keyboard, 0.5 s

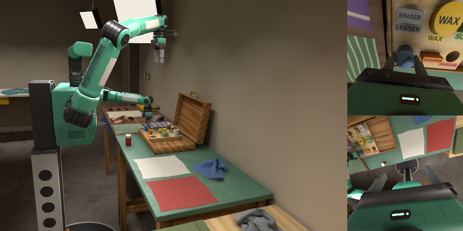R -81 43 1478, 0 100 0, 29 0 -96, 110. L -189 571 1971, 0 100 0, 29 0 -96, 49. Base. Camera 648, 1 24 97, 100 -3 0

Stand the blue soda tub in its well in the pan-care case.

L> f13 x5
